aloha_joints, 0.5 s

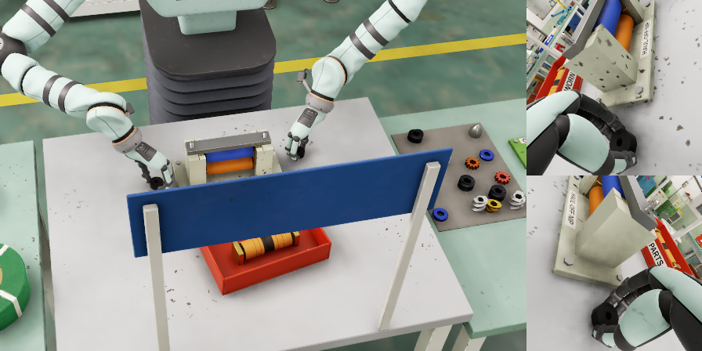R joints 34 60 -39 113 83 -63 10, 452 -195 18, 0 0 -100, 59 81 0, 21, tips 13 22 104, 18 57 105, 3 55 105. L joints 100 60 -126 123 20 -29 97, 416 136 18, 0 0 -100, -67 74 0, 22, tips 12 -20 104, 18 -55 105, 4 -55 105. Torso joints 243. Base. Camera 1574 -274 1263, -65 19 -74, 22 97 5
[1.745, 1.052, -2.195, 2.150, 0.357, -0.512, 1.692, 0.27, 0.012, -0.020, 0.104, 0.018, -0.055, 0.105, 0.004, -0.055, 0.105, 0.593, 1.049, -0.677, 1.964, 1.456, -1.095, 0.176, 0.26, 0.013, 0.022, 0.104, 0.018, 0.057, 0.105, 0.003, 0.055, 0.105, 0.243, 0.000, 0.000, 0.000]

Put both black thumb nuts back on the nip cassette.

[1.963, 1.050, -2.276, 2.218, 0.487, -0.487, 1.718, 0.09, 0.014, -0.039, 0.098, 0.017, -0.043, 0.101, 0.004, -0.048, 0.103, 0.684, 1.106, -0.664, 2.037, 1.559, -1.173, 0.257, 0.08, 0.015, 0.040, 0.099, 0.017, 0.044, 0.102, 0.003, 0.049, 0.103, 0.242, 0.000, 0.000, 0.000]
